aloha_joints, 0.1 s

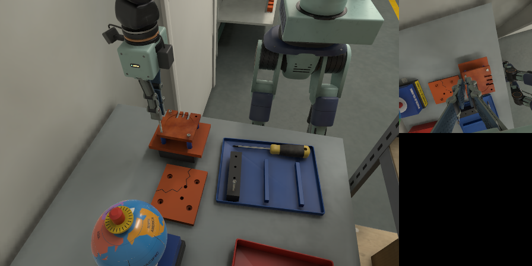R joints 51 48 14 72 -12 61 60, 478 -416 170, 0 0 -100, -99 10 0, 7. Torso joints 397. Base. Camera 902 -241 589, -65 -12 -75, -14 99 -3
[0.892, 0.840, 0.247, 1.251, -0.207, 1.072, 1.047, 0.05, 0.397, 0.000, 0.000, 0.000]

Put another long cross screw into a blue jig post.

[0.890, 0.849, 0.244, 1.258, -0.208, 1.054, 1.048, 0.00, 0.397, 0.000, 0.000, 0.000]
